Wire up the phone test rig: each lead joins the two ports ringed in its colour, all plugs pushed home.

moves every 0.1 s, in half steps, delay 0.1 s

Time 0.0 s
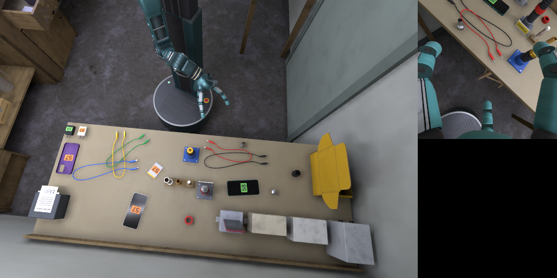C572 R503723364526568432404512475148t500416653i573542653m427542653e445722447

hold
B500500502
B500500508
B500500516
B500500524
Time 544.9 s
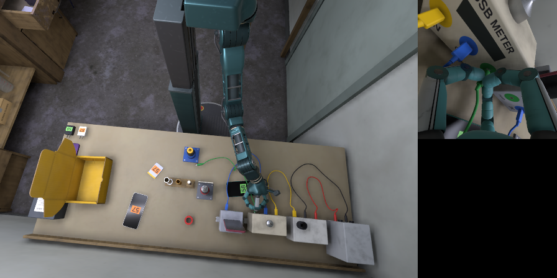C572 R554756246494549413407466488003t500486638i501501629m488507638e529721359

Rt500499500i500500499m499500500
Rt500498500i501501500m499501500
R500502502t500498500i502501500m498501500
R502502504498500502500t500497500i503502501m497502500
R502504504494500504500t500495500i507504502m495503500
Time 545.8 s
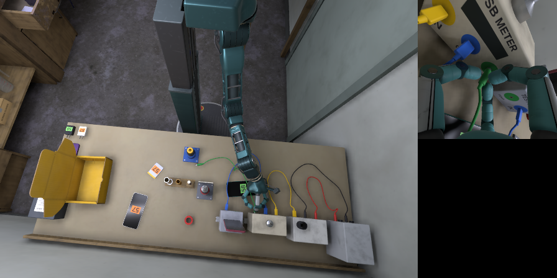C572 R554756247492541409408461490018t500480637i511506633m483510637e529722362

R502508502476500513500i503502502
R502508502480500511500
R500506502488500506500
R500504502492500504500t500500501
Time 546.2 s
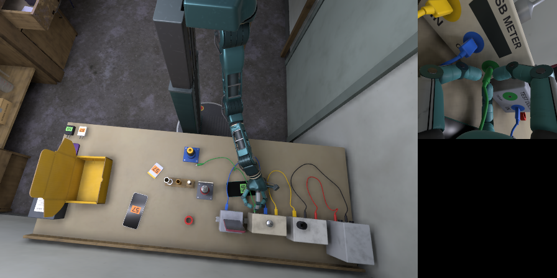C572 R554757247489525404412453498021t500481636i516509636m483510637e530724366

R500500500
hold
hold
Rt500505500i496498500m504497500
hold
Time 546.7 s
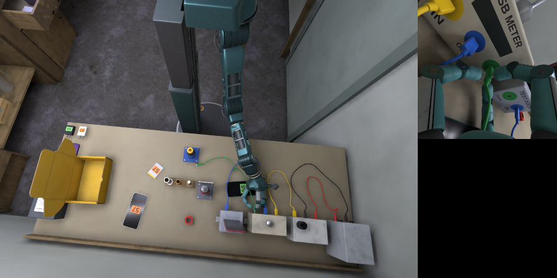C572 R554758247489521403413451499021t500481636i516509636m483510637e530724366

Rt500505500i496498500m504497500
Rt500504500i496498500m505497500
Rt500504500i496498500
Rt500499500i499500500m505497500
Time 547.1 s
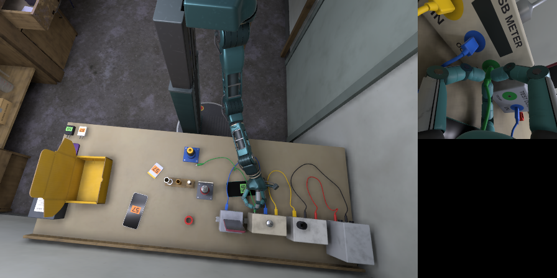C572 R554758247489521403413451499011t500487637i512507636m488507637e530724366

Rt500503498i495497497m505497497
Rt500511492i486492489m514492488
Rt500514490i482490485m517490484
Rt500514490i481489484m517490484
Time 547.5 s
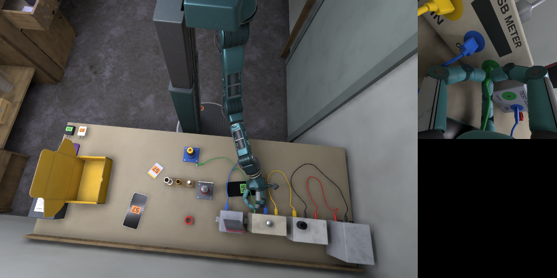C572 R554757247489521403413451499007t500488636i512507637m491505637e530724366

Rt500515489i479488481m519489482
R500506500t500516487i477487478m521488479
Rt500517486i476486477m522488478
R500506498
hold
R500506496
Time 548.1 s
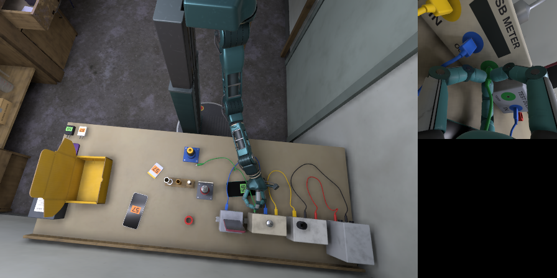C572 R554757247489520403413451500006t500490636i512507637m491505636e530724366

R500506494
hold
hold
hold
R502508490
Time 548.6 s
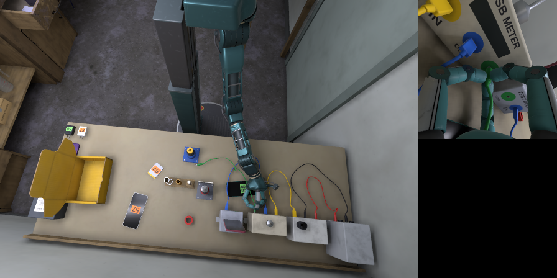C572 R554757247489520403413451500006t500490636i512507636m491505636e530724366

R504510486
R501510482
R501512478
R501512476
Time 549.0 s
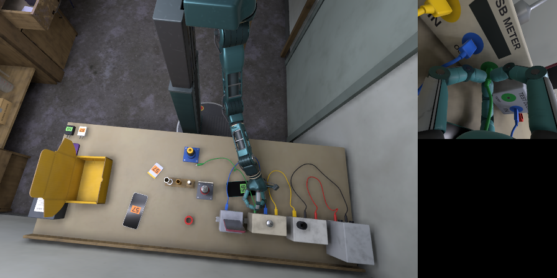C572 R554757246489520403413451500006t500490635i512507636m491505636e530723364

R501510474
R501510472t500517487i476486479m522488479
hold
hold
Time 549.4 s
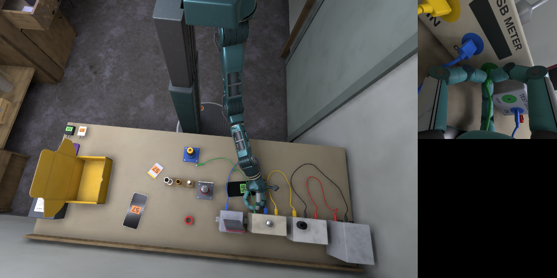C572 R554758245489520403413451500007t500490635i512507635m491505635e531722363

R500504488502500500500t500516488i477487481m521488481
R500500500t500515489i478487483m520489483
R500500500500500500500t500510493i484491488m514492488
R500500500t500500498i495497496m502499496
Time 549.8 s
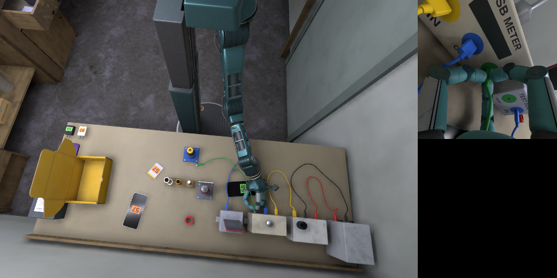C572 R554757246489520403413451500006t500490635i512507636m491505636e530724365

Rt500492501i503502500m493504500
Rt500491501i505503500m492505501
Rt500492501i506504501m492505501
Rt500495501i503502501m496502501
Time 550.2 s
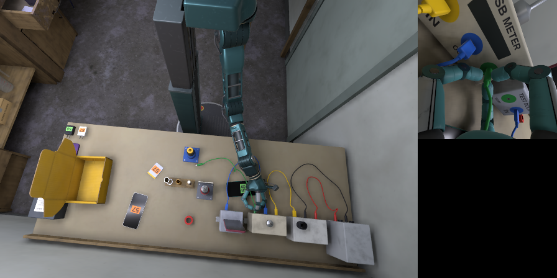C572 R554757245489520403413451500018t500482636i515509636m485509636e530724365

Rm499500501
R500500504
R502498512
R503494524
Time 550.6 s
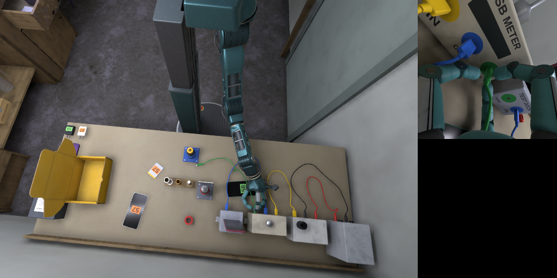C572 R554757246489520403413451500024t500479637i517510636m483510637e530724365

R500482544t500501500
R492468558t500502500
R474450557
R453440544t500498500i503501500m497502500
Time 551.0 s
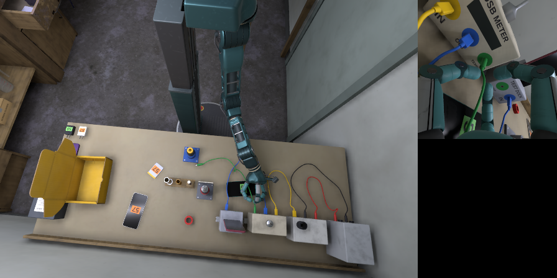C572 R553752256489520403413451499023t500480637i517510636m483510637e528727374

R429456526500500500500
R412480513
R406502503502500500500
R408516497
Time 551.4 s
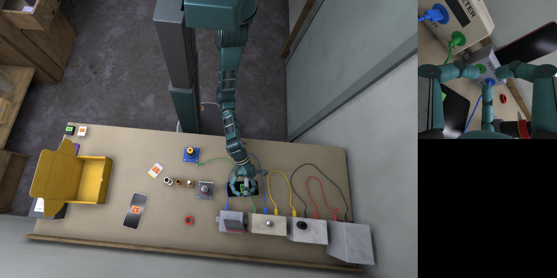C572 R537745261490521403413451499028t500478637i519511636m480511637e524730383

R425528487
R447536476
R467532477
R481522485
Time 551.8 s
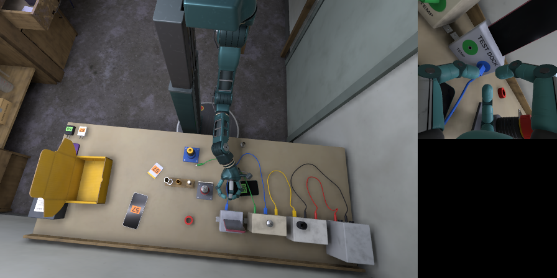C572 R522751258490521403413451499029t500478637i519511636m480511637e520729380

R492510494
hold
hold
hold
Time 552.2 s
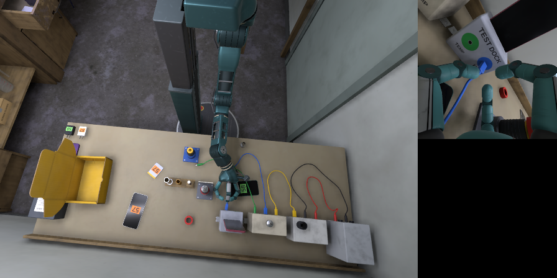C572 R521753256489521403413451499029t500478637i519511636m480511637e519729378

R500508490
R497516482
R497520478
R497522478
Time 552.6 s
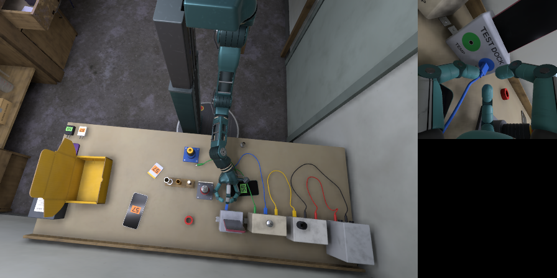C572 R520755254489521403413451499029t500478637i519511636m480511637e519728376

R497514478
R497508484
R498502490
hold
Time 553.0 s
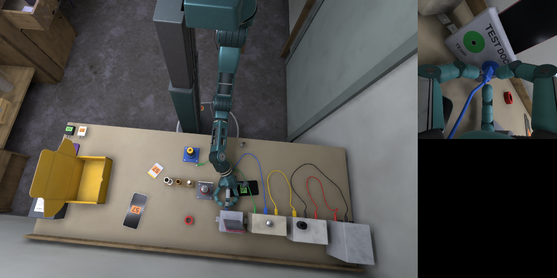C572 R520758250489521403413451499029t500478637i519511636m480511637e518726371

hold
Rt500504500i498499500m503498500
Rt500506500i496497500m505497500
hold
Rt500505500i496497500m505497500
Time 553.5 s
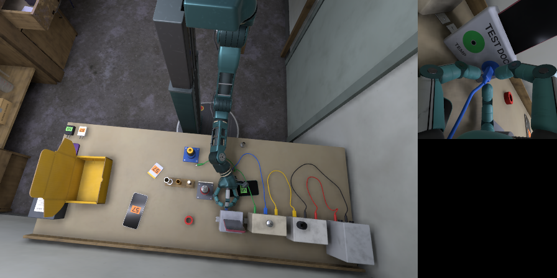C572 R520758250489521403413451499023t500481637i518510637m483510637e518726370

Rt500504500i496497500m505497500
Rt500499499i496497500m505497499
Ri495497500m505497499
Ri500500499m505497500
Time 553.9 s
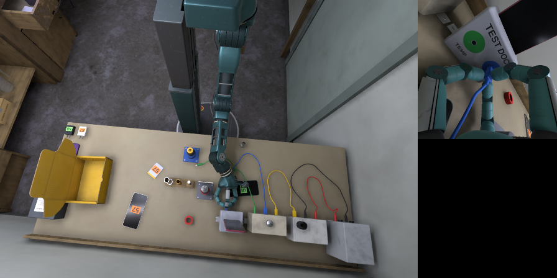C572 R520758250489521403413451499012t500485637i513507637m488507637e518726370

Rt500499500
Rt500506497i491495494m507496494
Rt500511493i485492489m512493488
Rt500509495i486492491m510494490
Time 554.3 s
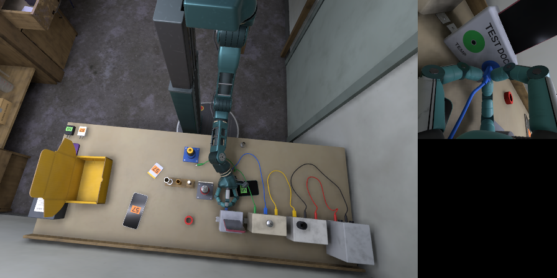C572 R520758250489521403413451499010t500484636i512507636m492504637e518726370

Rt500509494i484491488m512493489
Rt500510493i482490486m514492487
Rt500512492i480489483m516491485
R502502500t500513490i478488480m518490482
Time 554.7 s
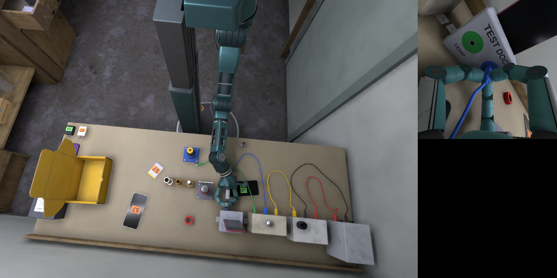C572 R520758250489521403413451499008t500486635i512507636m493504635e518726370

R502502498t500515488i476487477m519489480
hold
R500502496
R500502494t500514489m519490481
hold
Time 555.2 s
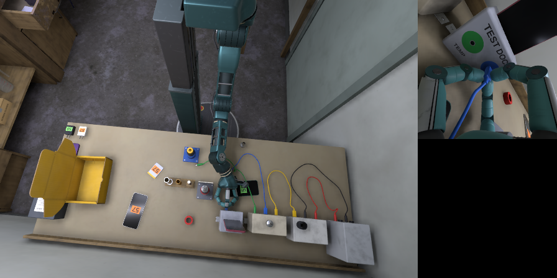C572 R520758250489521403413451499007t500487635i512507636m493504635e518726370

R502502494
hold
hold
R496506494i476487477m519491481
R492508494i476487477m519491482
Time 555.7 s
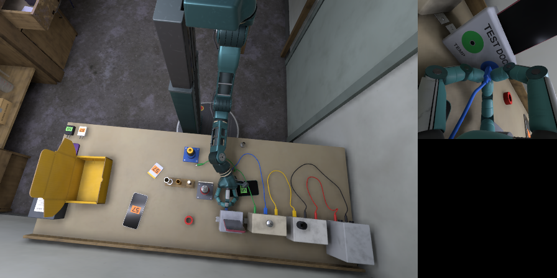C572 R520758250489521403413451499007t500487635i512507636m493504635e518726370

R490508488i475487477m519491482
R491508482i475487477m518492483
R493508478i475487478m517492484
R493508474i476486480m517490482
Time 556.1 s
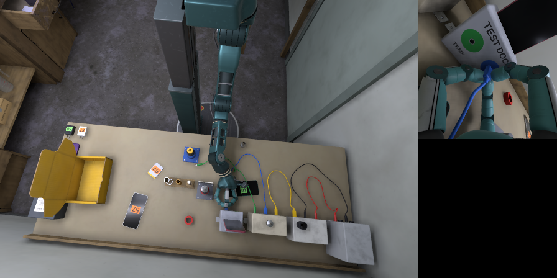C572 R519758249490520403413451499006t500488634i513508635m495503634e518726369

hold
R495506476
hold
hold
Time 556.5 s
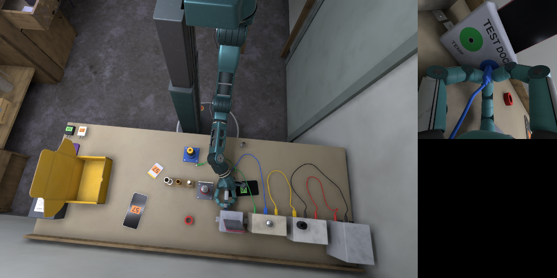C572 R518758248490520403413451499005t500489633i514508634m495503633e517725368

R497506474
R497506470
R495508468
R495508466
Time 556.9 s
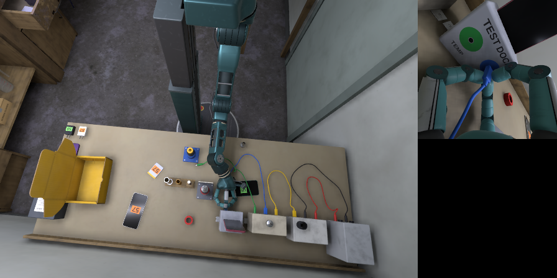C572 R518758248490520403413451499005t500489633i514508633m496503632e517725367

R497508466
Ri475486484m516491486
hold
hold
R497504484t500510493i477487486m514492487
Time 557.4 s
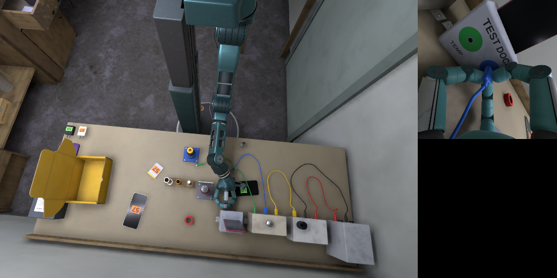C572 R518759248490520403413451499005t500489632i514508632m496502632e517724366

R500500498500500500500t500507495i482490491m510494491
R500500498t500503498i493496497m504498497
R500500498t500500499i499500499m500500499
Rt500499499i500500499m499501499
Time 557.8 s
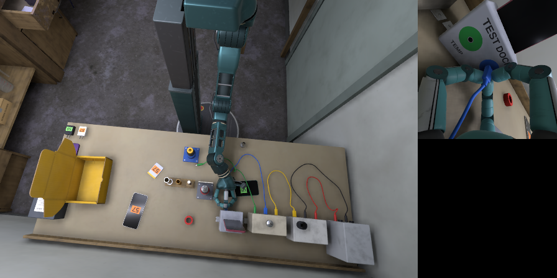C572 R518758248491520402413451498005t500489633i514508634m496502633e517726369

Rt500498499i501501499m498501499
Rt500498499i502501499m498501499
Rt500496500i504502500m496502500
Rt500496500i503501500
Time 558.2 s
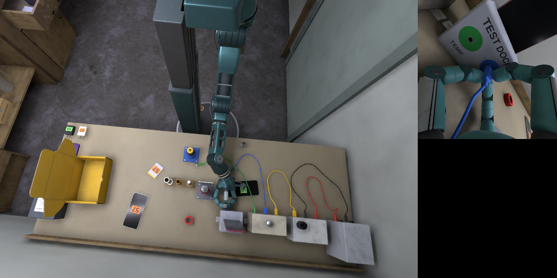C572 R518759248490520403413451499009t500486632i515509633m494504631e517725368

R500498502i501500500
Rt500499501i499499501m497502502
R500500502i498499501m494503502
R502496510
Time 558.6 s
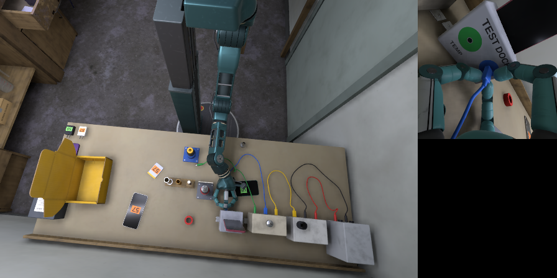C572 R518758248490520403413451499016t500483633i517510634m490506633e517725368

R507490524502500500500
R513478542506502500500
R516466555510506498500
R516462563520512495500t500500501
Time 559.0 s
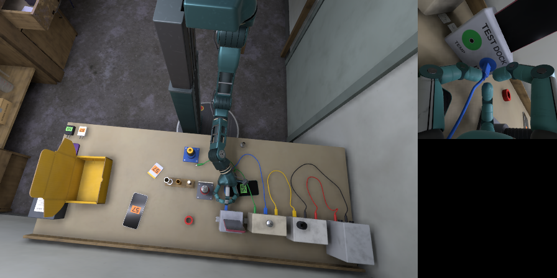C572 R520755254489523403413451498018t500482634i515509634m486508634e518727374

R514462564530516495500t500498502i501501502m498501502
R508464562532518495500i502501502m497502502
R500472560530522493500t500498501
R494482554524528491500m498501501
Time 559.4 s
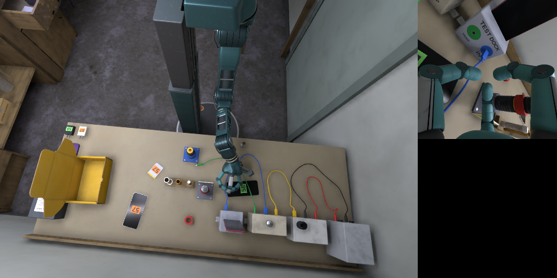C572 R522748268480543412411455499022t500481635i517510636m484509635e521730383

R490488548518532489500t500499501
R488494544516534489500
R485496541516534491500
R481500539516534491500
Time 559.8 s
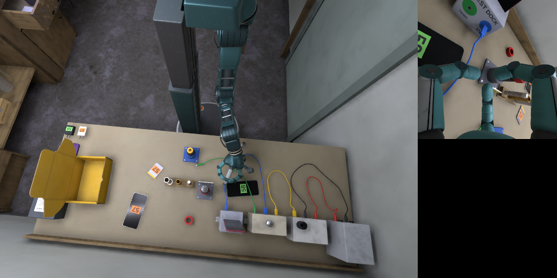C572 R519746279464556425409461514024t500480636i517510636m483510636e522731386

R479502539514536490500
R479502539514536490500
R477502539516534489500
R475504537516534489500
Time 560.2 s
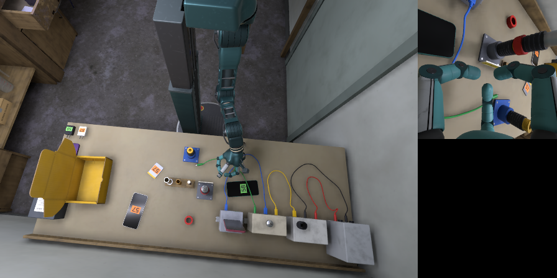C572 R514746288452567443413465533024t500480637i517510636m483510636e523731386

R473508535514534490500
R471510531512534490500
R467514529510536490500
R463520527506536490500
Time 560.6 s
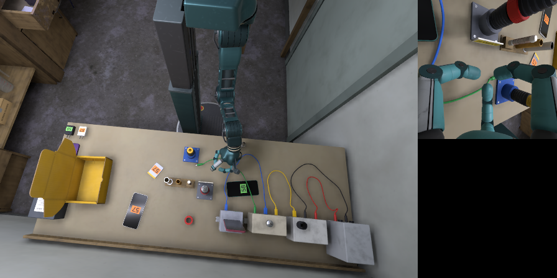C572 R508748296446575463421468551024t500480637i517510636m483510636e523730385

R461524523506536488500
R459526519506536488500
R461524515504534490500
R464522513504530492500
